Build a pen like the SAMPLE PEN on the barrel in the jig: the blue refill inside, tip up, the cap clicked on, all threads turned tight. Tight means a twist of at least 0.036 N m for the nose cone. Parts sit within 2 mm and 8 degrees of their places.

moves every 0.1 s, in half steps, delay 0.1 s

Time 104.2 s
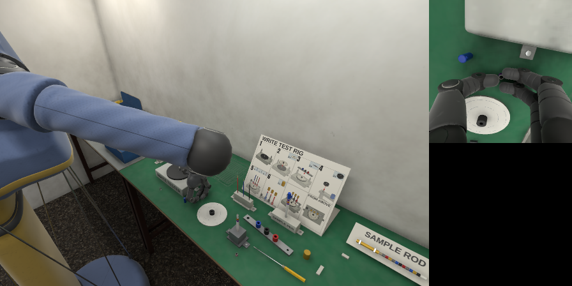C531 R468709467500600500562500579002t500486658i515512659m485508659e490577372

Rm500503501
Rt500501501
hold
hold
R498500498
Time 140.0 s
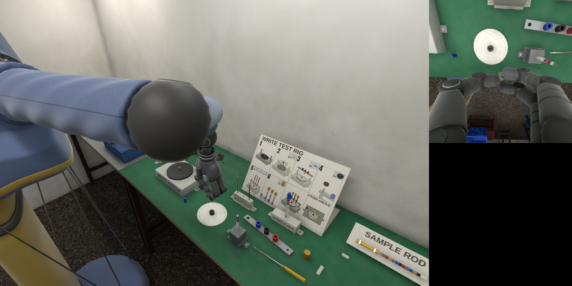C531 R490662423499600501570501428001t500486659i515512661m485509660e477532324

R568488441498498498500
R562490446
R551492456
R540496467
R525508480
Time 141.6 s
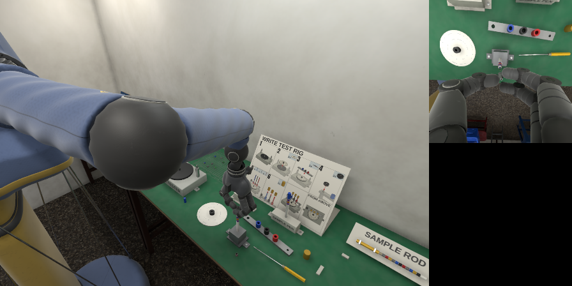C531 R511665406500600500570500429001t500486659i515512661m485509660e472534316

hold
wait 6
R498504504
R498512506
R498516504
R498514502
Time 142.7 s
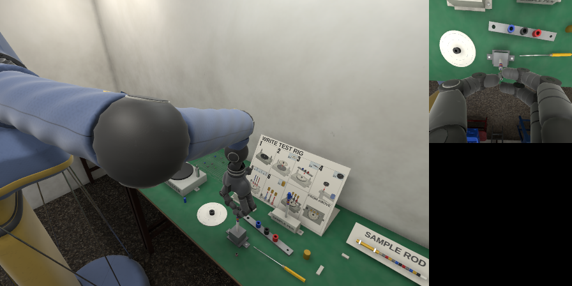C531 R511667407500600500570500429001t500486659i515512661m485509660e473534318

R498510500
R496508500e500512498
R496508500e500518500
R496508500e500518498
R498506500
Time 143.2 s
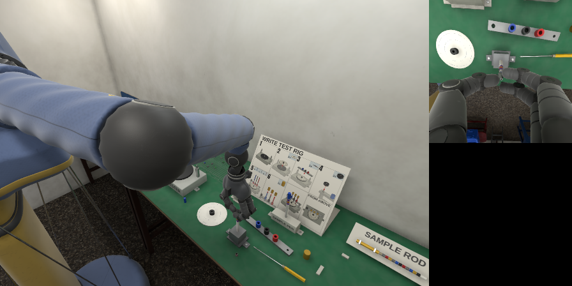C531 R511671407500600500570500429001t500486659i515512661m485509660e473536318

R498506500
R496504502
R496502500
R496502500
R496502500
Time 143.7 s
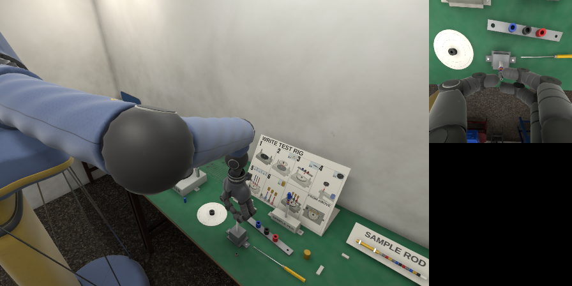C531 R511673407500600500570500429001t500486659i515512661m485509660e474538318

R498502500
R498502500
hold
Ri500497499
hold
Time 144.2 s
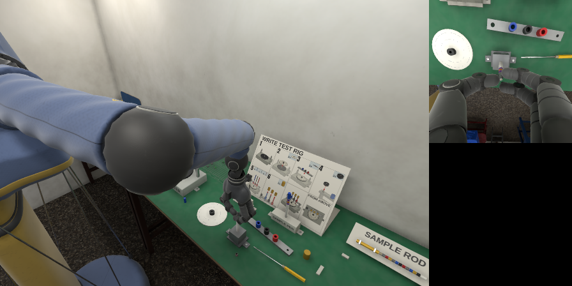C531 R511674407500600500570500429001t500487659i515511660m485509660e474538319

hold
Ri500498499m500499500
R496496500500502500500i500498498
R496496502500522500500
R496496502500548500500
R496496504500570500500
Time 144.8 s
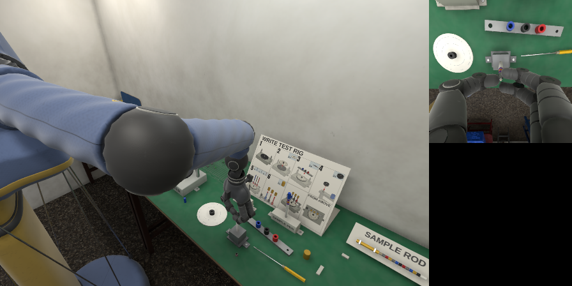C531 R511674407500600500556500417000t500487659i515510660m485508659e474539318

R494498504500586498500t500502499i500497499e502506502
R496498504500592498500m500499500
R496496504500592500500t500503499i500497499m500499499
R496498504500592500500e504506506
R498498506500592500500i500497498m500499499
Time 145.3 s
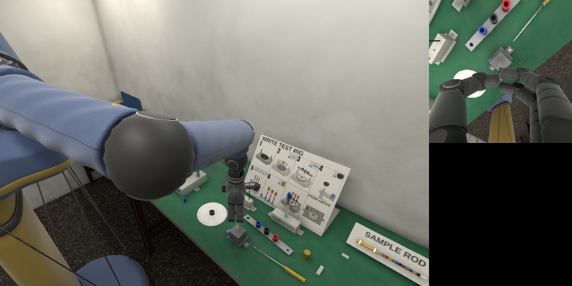C531 R511674408500600500483500401000t500488658i515510660m485507659e473540318

R500496506500594500500t500503499m500499500
R500496504498594500500i500496498
R500496504498594498500e504502506
R500496502500592498500
R502496502500594498500
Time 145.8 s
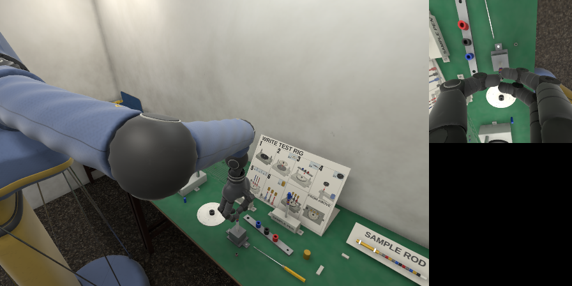C531 R512674410500600500409500460000t500488658i515510660m485506659e474541319

R502496500500594500500
R502496502500594500500e502506504
R500498500500592500500
R500496500500594500500
R502496498500594500500e500506500
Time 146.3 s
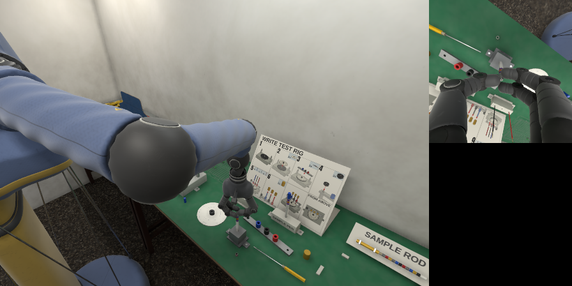C531 R513674410500600500412500547000t500488658i515510660m485506659e474543319

R500498496498592498500
R500496498498592498500
R498496496500594500500e498502496
R498496496500594500500
R498496496500592500500
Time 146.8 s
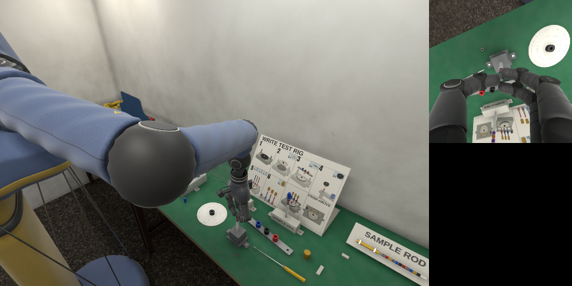C531 R513674408500600500473500596000t500488658i515510660m485506659e473544318

R498496496500592498500
R496496496500594498500e498506498
R496498496500594500500
R496496496500592500500
R494496496500592500500e498502496
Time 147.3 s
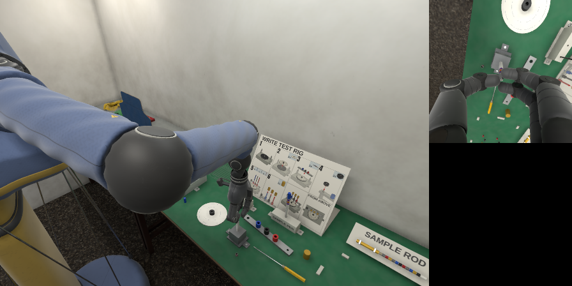C531 R513674407500600500565500576000t500488658i515510660m485506659e472546317

R492496497500594500500
R492496499500594500500
R494496498500586498500
R494498500498572498500
R494496500500550500500t500501499i500498499
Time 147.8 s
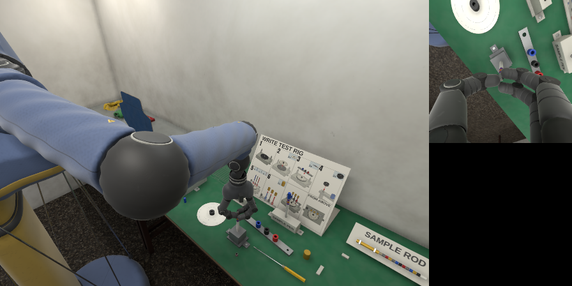C531 R512674407500600500600500504000t500488658i515510660m485506659e471547316

R496496500500522500500t500501500i500499500
Rt500499500i500501500m500502500
R498496502500500500500t500497500i500503500m500503500
Rt500496500i500504500m500505500
Rt500492501i500508500m500510501
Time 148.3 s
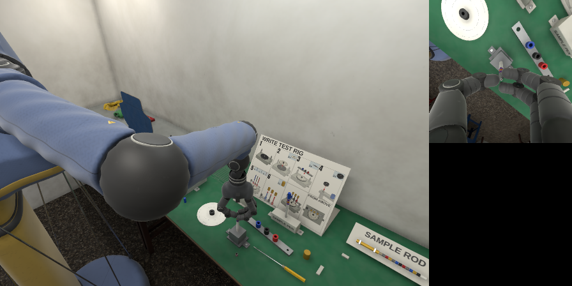C531 R512674407500600500600500494003t500486659i515512660m485509659e471547315

Rt500494500i500508500
Ri500505500m500507501
Ri500501500
hold
R496494500m500501500
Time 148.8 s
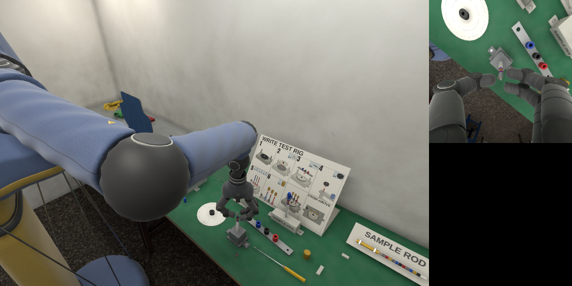C531 R512674407500600500600500494016t500480659i515519660m485518660e471547315

R496486500
R498478500e500492500
R498474500e500486498
R496476500e500494500
R496480500
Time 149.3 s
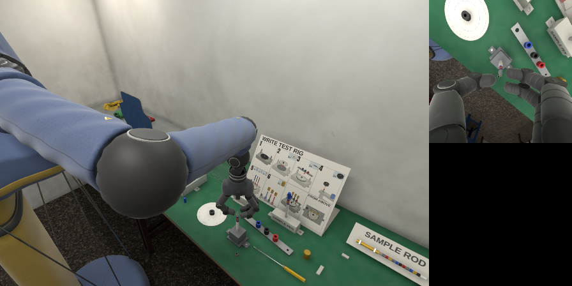C531 R512669407500600500600500494016t500480659i515518660m485518660e471545314

R498486502
hold
hold
hold
Rt500498502i500502502m500502502
Rt500489510i500516512m500516512
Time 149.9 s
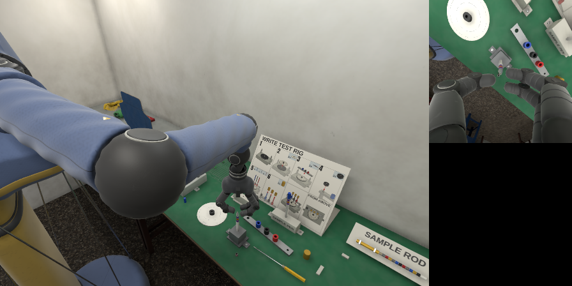C531 R512668407500600500600500494017t500479659i515519660m485519660e471545314

Rt500463520i500541520m500541520
Rt500443518i500556517m500556517
Rt500442508i500552507m500552507
Rt500461499
Rt500481496i500516498m500516498
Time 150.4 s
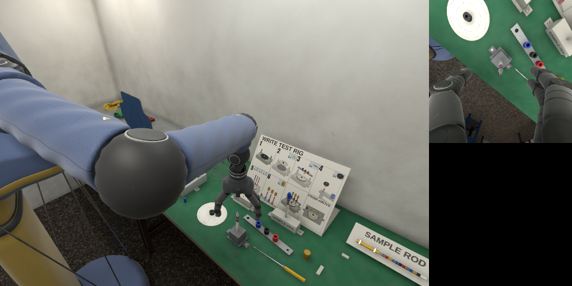C531 R512668407500600500600500494144t500415679i515581680m485581680e471545314

Ri500510498m500510498
hold
R496496500500490500500t500507500i500493499m500493499
R498496498500466500500t500512500i500489500m500488500
R500498498500442500500t500513500i500489500m500489500
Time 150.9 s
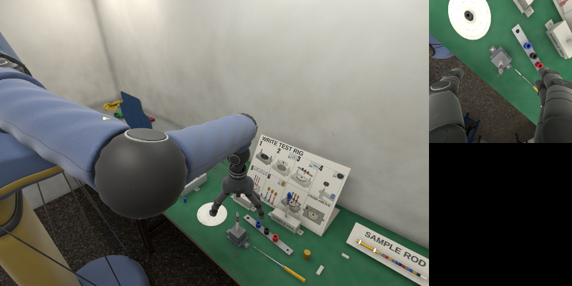C531 R512668407500600500600500501150t500412677i515585679m485585679e471545314

R502498500500424500500t500510499i500490499m500489499
R502496502500412500500t500507500i500489500m500489500e504496506
R502496502500410500500t500506500i500489500m500489500
R502496504500408500500t500506500i500488500m500488500
R502496506500408500500t500506500i500489500m500488500e504496506
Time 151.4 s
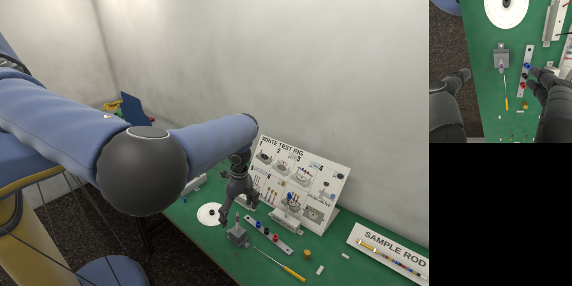C531 R513668407500600500564500577116t500428677i515566678m485566678e471544315

R500496506500406500500t500507500i500489500m500488500
R500498506500406500500t500508500i500488500m500488500
R498498506500406500500t500509500i500488500m500488500e504496506
R496498506500406500500t500509500i500488500m500488500
R497496508500404500500t500509500i500488500m500488500
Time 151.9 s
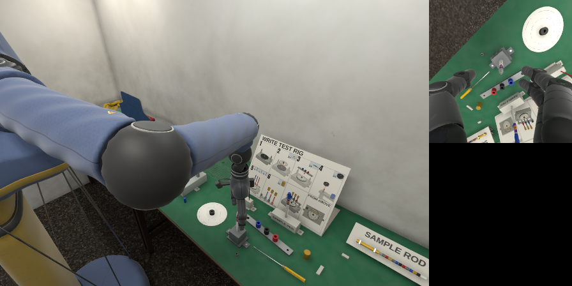C531 R514668408500600500487500599090t500438677i515551678m485550678e472543317

R494498506500404500500t500509500i500488500m500488500
R494498504500404500500t500509500i500488500m500488500e504494506
R492498505500404500500t500511500i500488500m500488500
R492498507500406500500t500512500i500488500m500488500
R490500505500406502500t500512500i500487500m500488500
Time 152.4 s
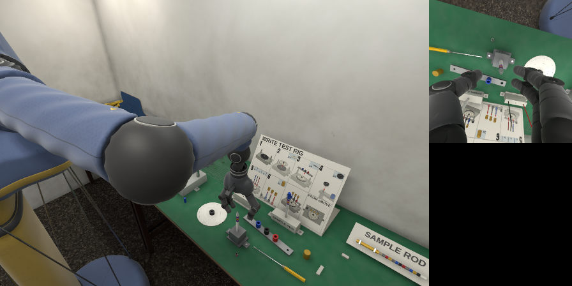C531 R513669410500600500409501541055t500454677i515532678m485531678e473542318

R490498503500404502500t500512500i500487500m500488500e500496500
R492498501502404500500t500513500i500494500m500494500e500494500
R492500501502406500500t500513500i500494500m500495500e500496500
R490500499500404500500t500513500m500497500e500498500
R490498499500406500500t500501499i500498499e500498500
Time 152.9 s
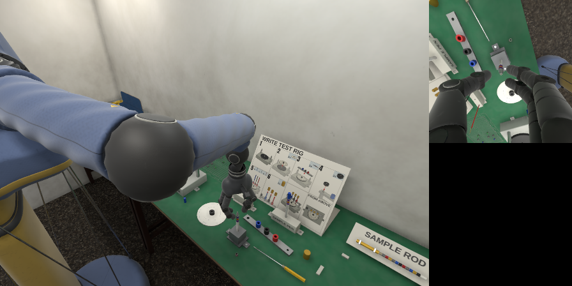C531 R512670410500600500408500461027t500471677i515521678m485520678e473541318

R492500497500408500500t500503499i500495499m500495499e500498500
R494500496500408500500t500502500i500499500m500499500e498500498
R494498496500408500500t500506499i500498499m500498499
R494498494502408500500t500507499i500497499m500497499
R496498494502408500500t500503500i500501500m500501500e500494496
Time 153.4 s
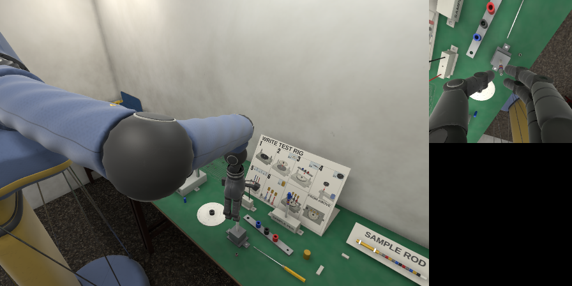C531 R510670409500600500481500402016t500479676i515517677m485516678e473540317

R498500494500410500500t500501500i500499500m500500499
R498498496500408500500t500500501i500503501m500503501
R498498494500408500500
R500498494500414500500
R500498496500426500500e502496500
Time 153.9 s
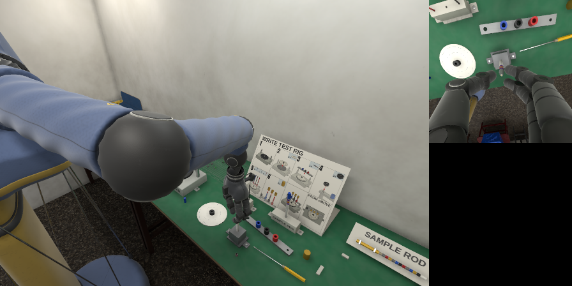C531 R510671407500600500562500422016t500480677i515518678m485518678e472539317

R500496498500444500500
R498496498500472500500
hold
R496496500
hold
R498496500500500500500
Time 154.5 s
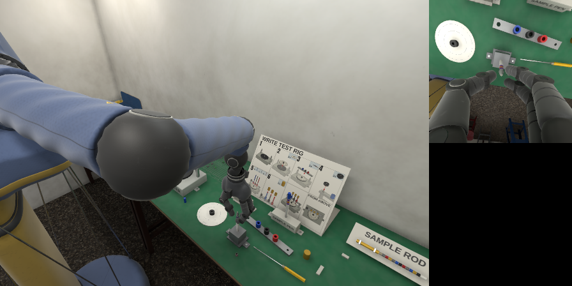C531 R511671407500600500580500440016t500480677i515519678m485518678e472539316

hold
hold
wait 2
R496498500500504500500t500505500i500495500m500495500
R496498500500508500500
R496498500500512500500t500505500i500495500m500494500
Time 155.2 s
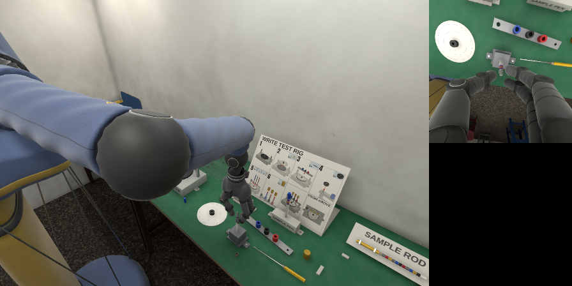C531 R511671407500600500579500439012t500482677i515517678m485517678e472539316

R494498502500520500500t500505500i500495500m500494500
R494496502500538500500t500505500i500495500m500494500
R494496504500556500500t500505500i500495500m500494500
R496496504500574498500t500502499i500498499m500499499e504502504
R496498506498588498500t500505497i500495497m500497498
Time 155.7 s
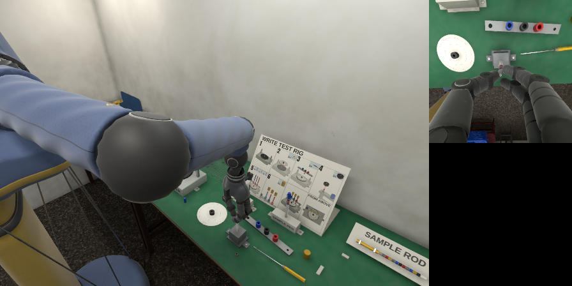C531 R510671407499600500552501415000t500488677i515513679m485508678e472539316

R497498508500594500500t500508496i500492496m500496497
R496498506500594500500t500508496
R498496506500594500500t500508497i500491497m500496498e504504506
R500496506500594498500t500507497
R500498506500594498500
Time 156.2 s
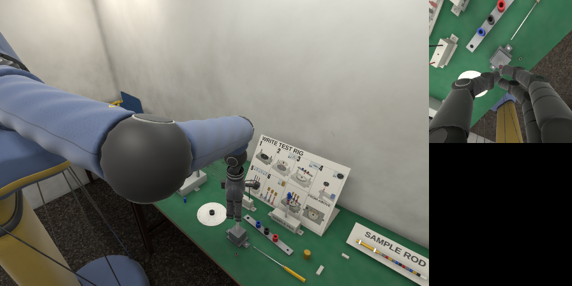C531 R510671409499600500475500403000t500490676i515512678m485505676e473540317

R500498506500594500500
R502498504500594500500e504502506
R502498504500592500500
R502496504500592500500
R502498500500594500500
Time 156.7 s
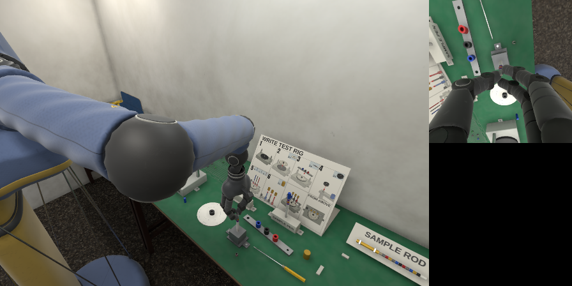C531 R512671410500600500405500468000t500490676i515512678m485504676e473542318

R504498500498594498500e502502502
R504498498498594498500
R502498498500594500500
R502498496500594500500
R502498494500594500500e500502500
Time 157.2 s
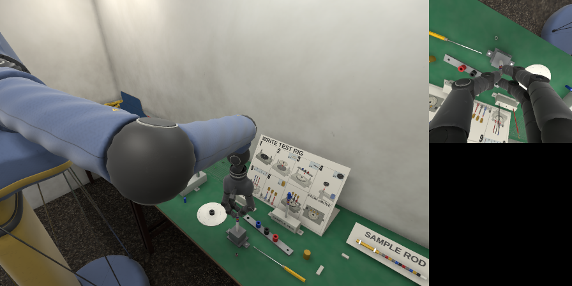C531 R513671410500600500416500554000t500490676i515512678m485504676e473543318

R502498496500594498500
R500498496500594498500
R498498494500592500500
R498498494500592500500
R496498494500594498500e498500496
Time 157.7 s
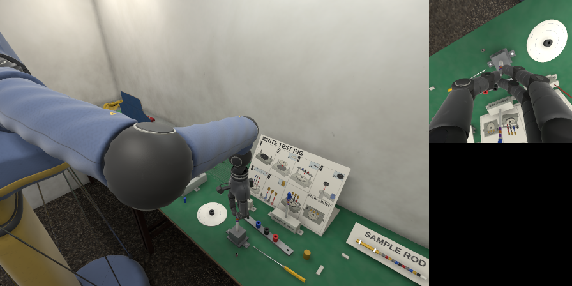C531 R514671408500600500490500600000t500490676i515512678m485504676e472545317

R496496494498594498500
R494496494500594500500
R492498495500594500500
R492498495500594500500
R492498497500592500500e498504498
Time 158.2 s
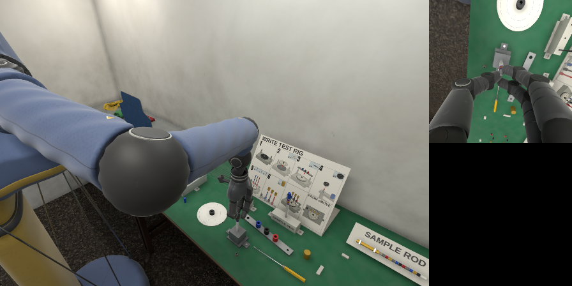C531 R513671407500600500572500569000t500490676i515512678m485504675e471546315

R492498499498594500500
R492498501498586498500
R492498501500570498500
R492498501500548500500t500503499i500495498m500499500e500500500
R496498500500522500500t500501500i500499500m500499500
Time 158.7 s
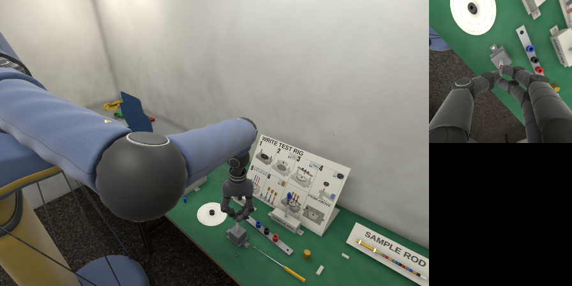C531 R512671406500600500600500500000t500490676i515512678m485504675e470546314

Rt500499500i500501500m500502500
R496498500500498500500t500497500i500503500m500503500
R496496500500490500500t500496500i500503500m500505500
R498496500500482500500t500493500i500506500m500509501
R500496500500468500500t500494500i500506499m500509501
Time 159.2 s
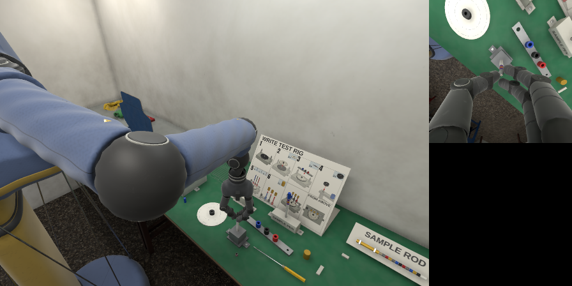C531 R512671406500600500600500497001t500487676i515515678m485507676e470546314

R500498502500448500500i500503500m500508502
R502498502500430500500t500497501m500506502
R502496504500418500500i500499500e507492508
R502496504500410500500
R502494504500408500500
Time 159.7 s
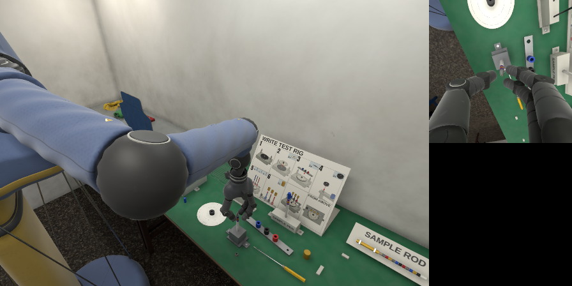C531 R513671407500600500582500557016t500480677i515519678m485518678e471545315

R502496504500408500500
R500498506500408500500
R498498506500408500500e507494510
R498496506500406500500
R499494508500406500500
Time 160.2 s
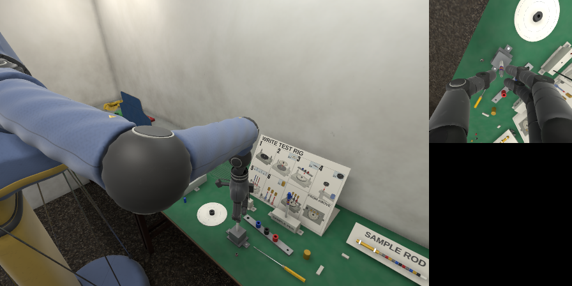C531 R514671407500600500516500599016t500480677i515519678m485518678e472544317

R496496506500406500500
R494496506500406500500
R492498507500404500500e504494506
R492498507500402500500e504490506
R494496506500404500500
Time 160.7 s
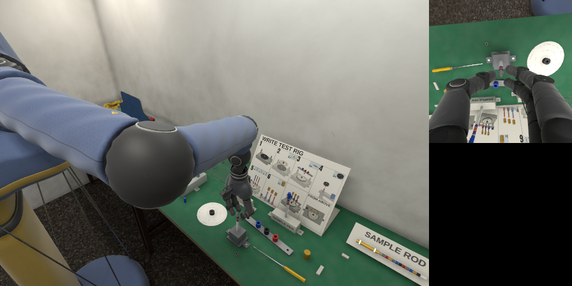C531 R513671409500600500432500573016t500480677i515519678m485518678e473543318

R492496505500406500500
R490496503500406500500
R490496501500406500500e500496500
R490496499500406502500e500494500
R492498499500408502500e500496500
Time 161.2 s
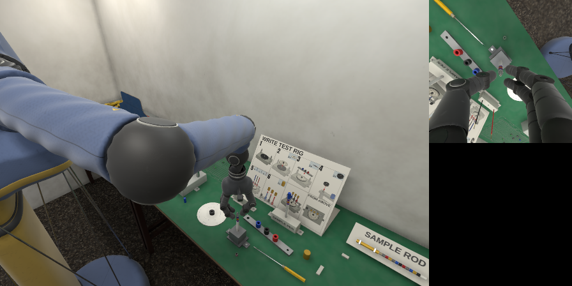C531 R512671410500600500400500491016t500480677i515519678m485518678e474542318

R492498499500408500500e500498500
R492496499502408500500e498496496
R492496497502408500500e498496496
R494496496500408500500
R494496496500406500500
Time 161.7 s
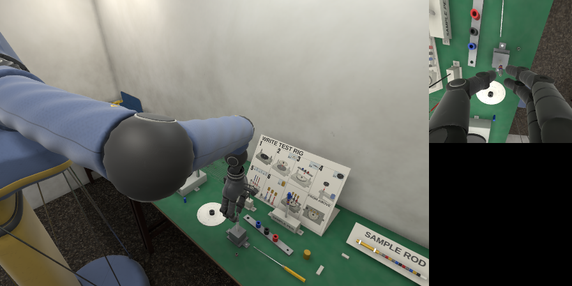C531 R510671409500600500452500412016t500480677i515519678m485518678e473540318

R496496494500406500500
R498496494500408500500e498496496
R498496494500408500500
R498496494500408500500
R500496494500410500500e500494498
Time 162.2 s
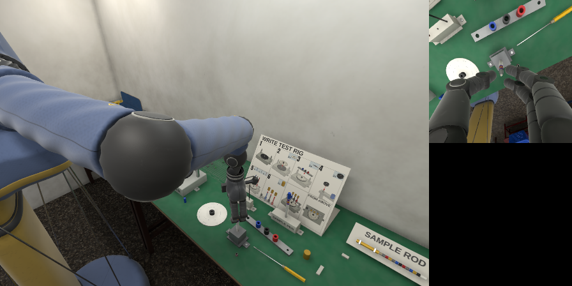C531 R510671408500600500538500407016t500480677i515519678m485518678e472540317

R500498496500424500500
R500498498500442500500
R498498498500468500500
R498496498500490500500
R496496500
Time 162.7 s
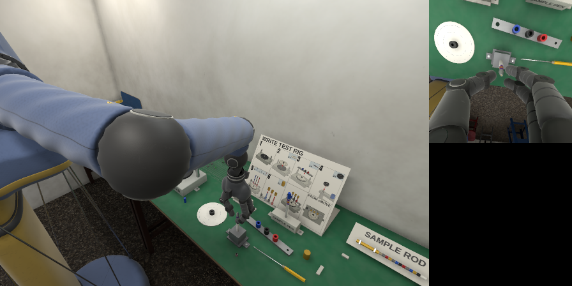C531 R511671407500600500580500439016t500480677i515519678m485518678e472539317

R496496500500500500500
hold
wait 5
R498496502500504500500t500504500i500497500m500497500
R498496502500508500500t500506500i500495500m500495500
R496498502500512500500m500495500
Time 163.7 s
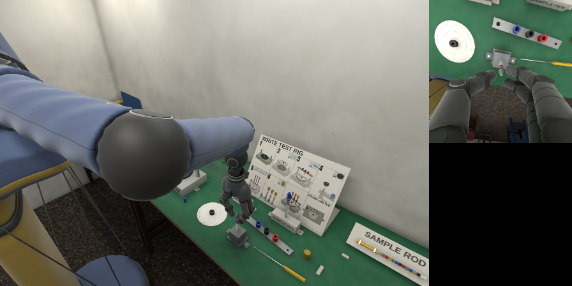C531 R511671407500600500579500438013t500482677i515518678m485517678e472539317

R496498500500520500500t500506500i500495500m500495500
R496496502500538500500t500506500i500495500m500495500
R494496504500556500500t500506500i500495500m500495500
R494496506500574498500t500502500i500499500m500498500e504502504
R494496506500588498500t500504498i500496498m500498499
